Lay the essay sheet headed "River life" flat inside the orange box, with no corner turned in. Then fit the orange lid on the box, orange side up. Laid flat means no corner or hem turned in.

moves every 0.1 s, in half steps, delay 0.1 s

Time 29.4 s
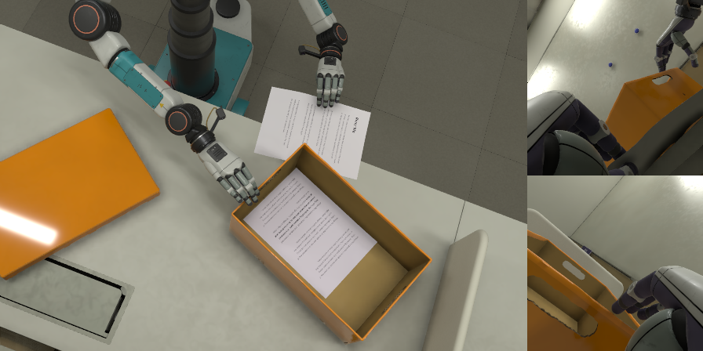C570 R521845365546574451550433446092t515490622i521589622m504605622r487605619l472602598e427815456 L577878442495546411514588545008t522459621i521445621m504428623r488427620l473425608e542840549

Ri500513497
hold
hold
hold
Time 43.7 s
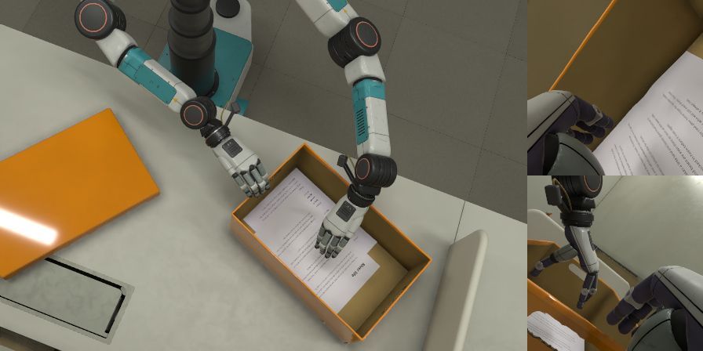C570 R529843366542578454552437442040t515520622i521575623m504575623r488575620l473575607e434810454 L577850341513598484570502572093t515510622i521396619m504395623r488395620l472398598e584801444

R504532500 L509414507489500513500e532466523
R500526502 L509404511483500517500
R497516506l500501500 L511406513481500518500
R491508511 L509422511485500515500
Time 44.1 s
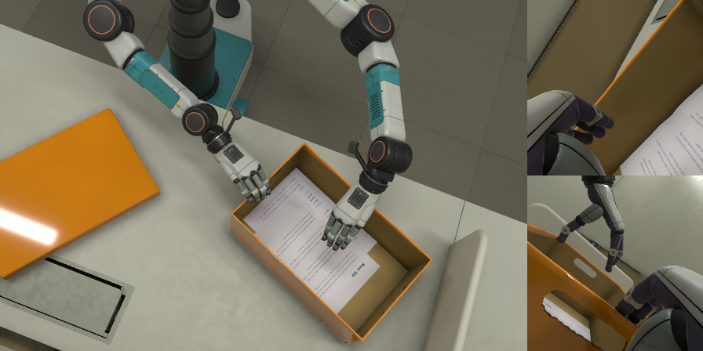C570 R529849366542578453553437443040t515520622i521575623m504575623r488575620l473579607e436814456 L578831342504596474569517571093t515510622i521396619m504395623r488395620l472398598e591793451

R484506519500502500500 L504456504491500511500
R480506530500506500500 L500486500
R475504542502508498500i500498500l500496501 L500498500
R472504548502510498500e450536524
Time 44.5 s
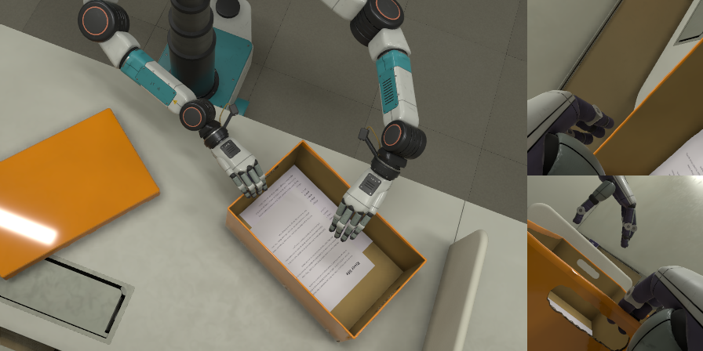C570 R526849371541578452551437442041t515520622i521577623m504575623r488575620l472580606e429820460 L579823342497595468567525570093t515510622i521396619m504395623r488395620l472398598e593792452

R468504553500510500500i500497500l500495501e445524521
R469504557500510500500l500494501e448524522
R469506557502510500500i500497500l500494501e452524524
R471506557502510500500l500494501e458526528
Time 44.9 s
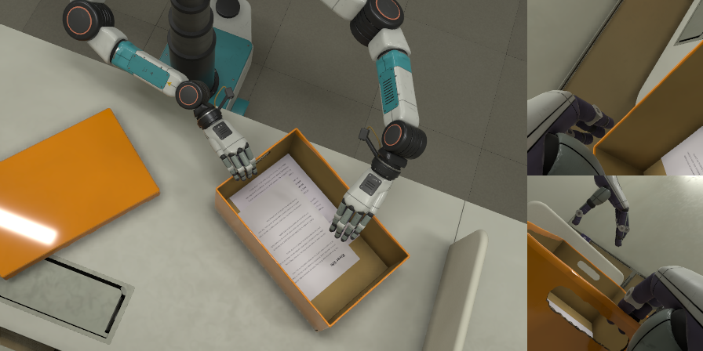C570 R520849383538577449547436438040t515520622i521576623m504575623r488575620l472579607e418825464 L579823343497595468567525570093t515510622i521396619m504395623r488395620l472398598e593792453

R472506550502510500500e466528529
R476506546502508498500i501497499l501494500e474526528
R481506538502506498500
R486506525502506500500 L500498500
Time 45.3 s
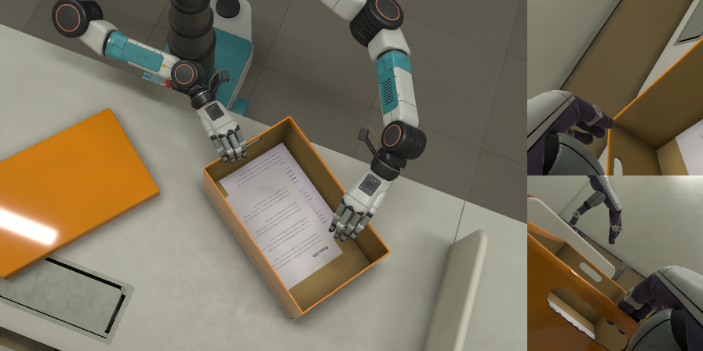C570 R514849393534577446542436436040t515520622i521574623m504575623r488575620l472577607e412830470 L579823343497595468567525569093t515510622i521396619m504395623r488395620l472398598e593792453

R495502508i500499500 L500500500
R502494498l500498500
R502474498i499501500
R498450502i499502500l500498500
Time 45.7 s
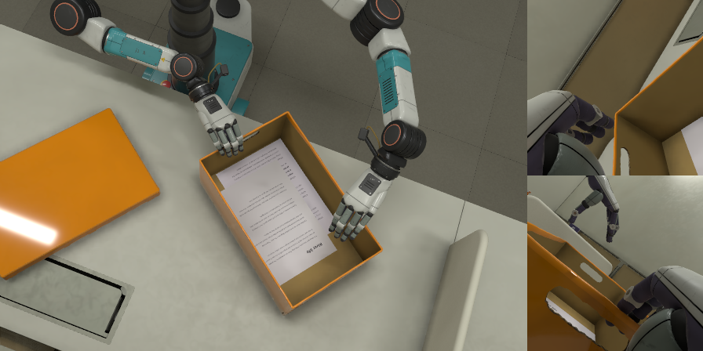C570 R513848394533578446541437434039t515520622i522573623m504575623r488575620l473574607e412830469 L579823343498595468567525570093t515510622i521396619m504395623r488395620l472398598e593792453

R493436511l500502500
R486436519l500503500e475470484
R489458515
L500500500
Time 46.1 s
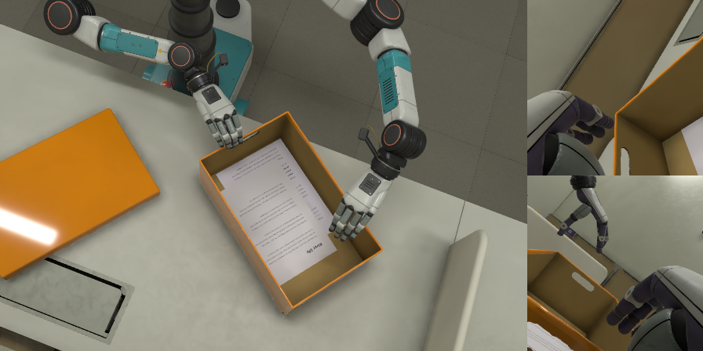C570 R511835396533578446541437434040t515520622i521575622m504575623r488575620l473576607e408824466 L579823343498595468567525570093t515510622i521396619m504395623r488395620l472398598e593791453

hold
hold
R490502503500504496500t500498500i500502501m500502500r500502500l500502500
R480504504499512490500t500495500i500506501m500505500r500506500l500505499 L498496502500500498500
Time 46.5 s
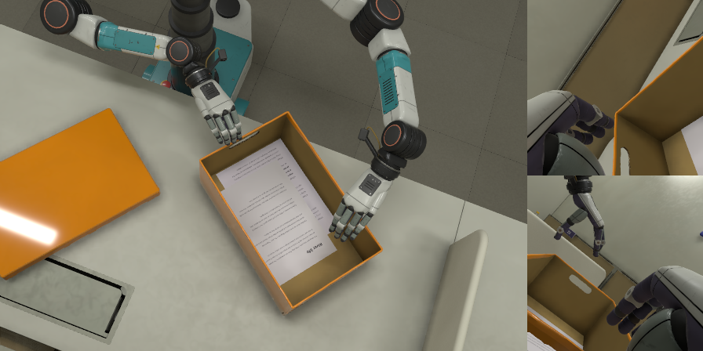C570 R511834397533577446541437434040t515520622i521575623m504575623r488575620l473577607e408825467 L579823343498595468567525570093t515510622i521396619m504395623r488395620l472398598e593792453

R468508505497520486500t500491500i500509500m500508500r500509500l500507499 L487494507498500496500
R458510505497526482500t500489500i500510500m500510500r500510500l499509498 L475492514497500492500
R452510508496530478500t500488500i500511499m500511500r500511500l499510497e501554556 L460490523495502488500
R450510508496530478500t500489500i500511499m500511500r500511500l499509497 L448486528495502486500
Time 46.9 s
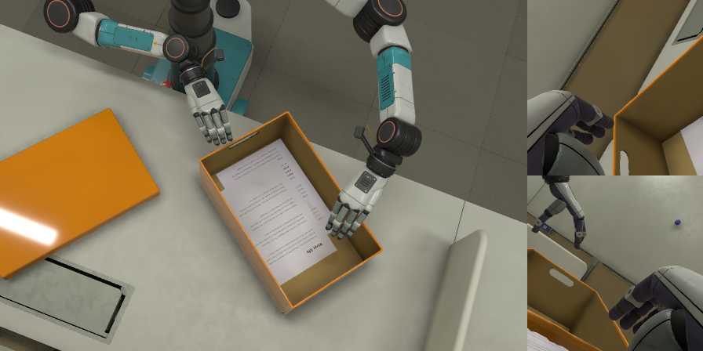C570 R503836397533573440521432430060t515510622i521585623m504585623r488585620l472586605e407836477 L575822345502594467569523569093t515510622i521396619m504395623r488395620l472398598e597787457

R450512508496530478500t500489500i500510498m500511500r500511500l500508497 L440484533495502484500
R452514508496532478500t500489500i500510498m500511500r500510500l500508496 L433484536493502483500
R452512508496532480500t500488500i500510497m500511500r500510500l500508496e514538551 L429484538493504483500
R452512506496530480500m500508500r500505500l500506497e514530545 L429482538493504483500
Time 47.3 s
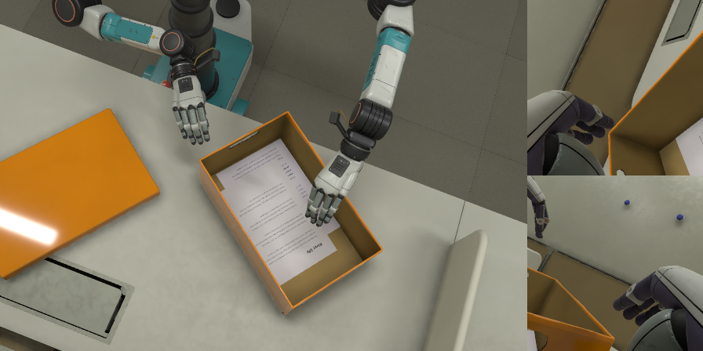C570 R492839399529566430492429430087t515497622i521598621m504599623r488599620l472597601e410846490 L562818352514591462572517567093t515510622i521396619m504395623r488395620l472398598e600773462

R452512506496530478500r500502500e516528545 L429484536493504483500
R452512508496532478500r500503500e520526543 L429484536493504483500
R454512508496530480500 L429486534495502482500
R452512506496530480500 L430486532497500482500e486582477
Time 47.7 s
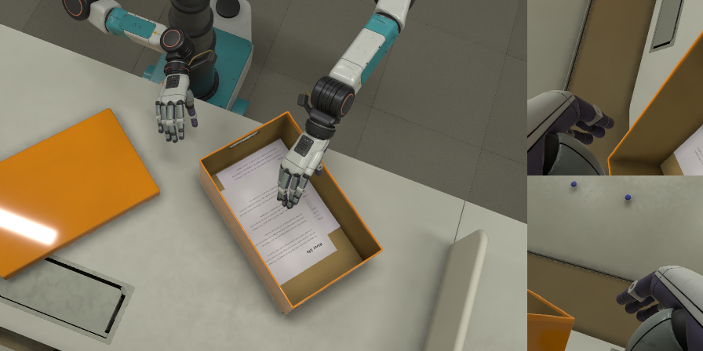C570 R481841400522559423465431437093t515490622i521603619m504605623r487605620l472601599e413852499 L546815360525586456576510564093t515510622i521396619m504395623r488395620l472398598e600776461

R454512506496532478500 L430488526499500486500e471594462
R454510506496532478500 L429492518503498488500
R452512504498530478500 L424504504509496493500
R450512506498530478500 L423508494516492499500
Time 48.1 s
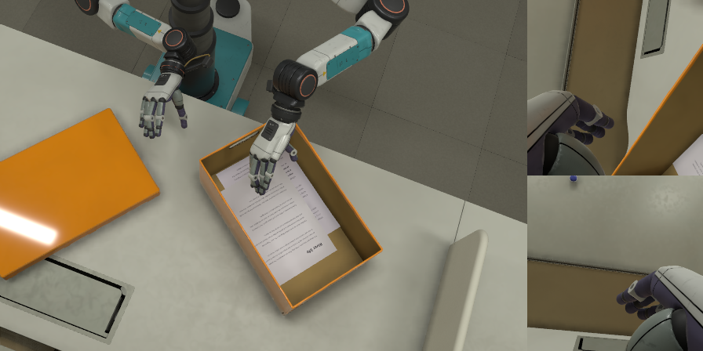C570 R471844401513554417440437450093t515490622i521603619m504605623r487606619l472601599e419855506 L531813365534584458576502565093t515510622i521396619m504395623r488395620l472398598e590796450

R452512506496532480500e521506516 L423512490520490500500
R454510506496532480500e523504510 L423514486522490502500
R454510506496530478500e523504510 L424516484522490504500
R454512506496530478500 L426516484522490504500
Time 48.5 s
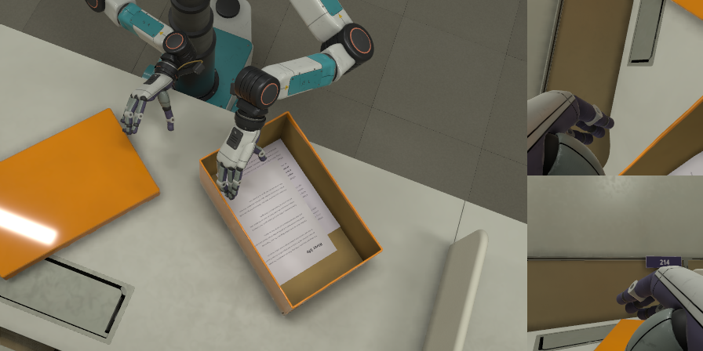C570 R459846402501551414421448468093t515490622i521603619m504605623r487606619l472601599e424856509 L513816362536590474571492570093t515510622i521396619m504395623r488395620l472398598e570805434

R456512506498530480500 L428514484522488504500
R454510506498530480500 L426516484524488504500
R454510506496530478500 L426520484522490504500
R452510506496532478500e520500494 L429522486521492506500
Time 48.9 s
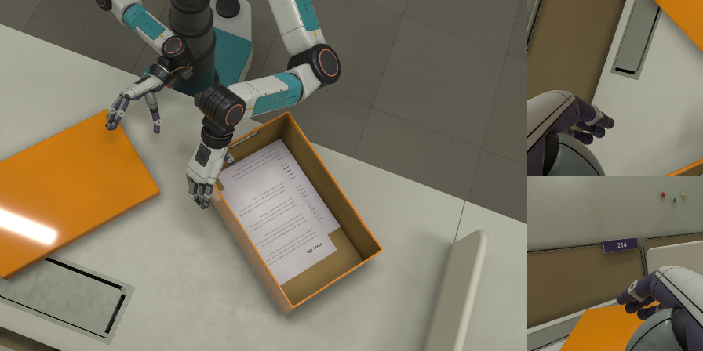C570 R448849403490550414408462489093t515490622i521603619m504605623r487606620l472601599e429857511 L497820359535594494565480573093t515510622i521396619m504395623r488395620l472398598e551806424

R454510506496532478500e502496480 L435530487521494510500
R454510504496530478500e496494476 L439538489519496512500
R452510502498530480500e492492473 L443546493517500517500
R454510504498530480500e492490473 L450550496518500519500
